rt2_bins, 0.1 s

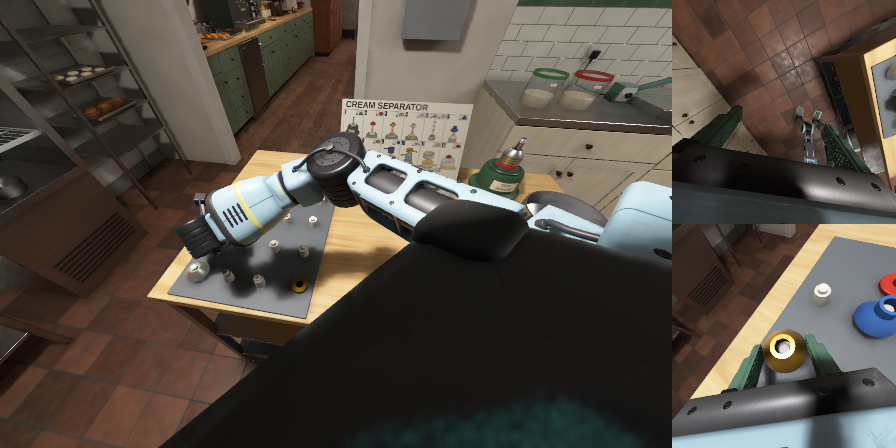R 671 -50 885, 70 -11 -70, -14 -99 1, 58. L 473 410 1160, 0 0 -100, 0 -100 0, 110. Base. Head -40 48. Camera 137 -51 1380, 51 -43 -74, -64 -77 0

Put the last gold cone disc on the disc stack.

0 125 121 141 128 128 124 132 128 128 128 128 128 128 0 128 128 128 128 128
